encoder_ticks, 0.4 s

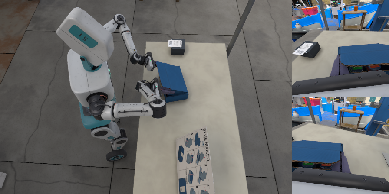R joints 96 19 -124 119 24 -86 128, 529 -92 929, 83 -7 -55, -12 -99 -5, 2. L joints 82 43 -110 123 10 -72 103, 549 138 930, 84 -7 -54, -5 -100 5, 2. Torso joints 386. Base. Camera 194 -774 2208, 10 47 -87, 96 -26 -3
3135,2266,633,3406,2325,1070,3503,2,2977,2532,794,3445,2158,1230,3225,2,386,0,0,2048

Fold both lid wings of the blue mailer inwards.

3058,2215,564,3385,2174,963,3585,20,2887,2522,754,3430,1937,1187,3305,20,387,0,0,2048
